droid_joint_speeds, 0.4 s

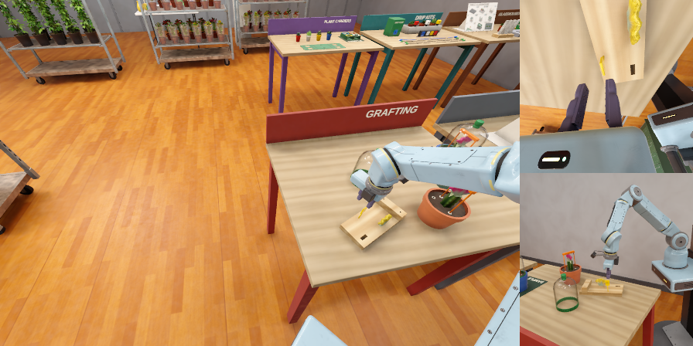R joints 4 43 46 101 -62 61 -115, 539 224 122, 9 -3 -100, -32 -95 0, 27. Torso joints 542. Base. Camera 2 236 681, 54 44 -72, 63 -77 0

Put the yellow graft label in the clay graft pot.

[-0.02, 0.13, -0.04, 0.02, -0.13, -0.11, 0.15, 0.63, -0.001, 0.000, 0.000, 0.000]
